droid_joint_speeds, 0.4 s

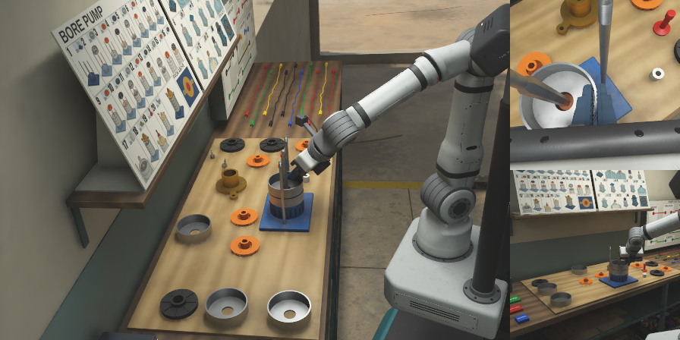R joints -45 -11 128 -45 47 -100, 418 197 108, 63 -9 -77, -14 -99 0, 5. Torso joints 280. Base. Camera -178 1279 871, 48 -71 -51, -86 -51 -9

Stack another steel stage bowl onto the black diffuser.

[-0.02, 0.02, 0.00, -0.03, 0.02, 0.04, 0.85, 0.000, 0.000, 0.000, 0.000]
